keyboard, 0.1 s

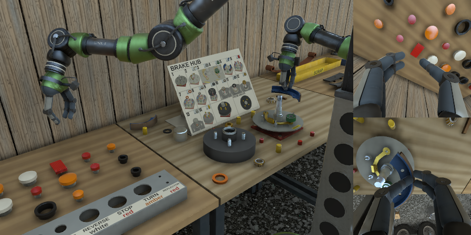R 431 456 1223, 10 99 12, 63 -16 76, 0, tips 0 -6 143, 12 9 146, -12 9 146. L -391 416 923, 0 100 0, -41 0 -91, 30, tips 0 24 145, 12 -23 147, -12 -23 147. Base. Camera 618, -2 43 90, 100 5 0

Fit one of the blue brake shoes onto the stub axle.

R> f12
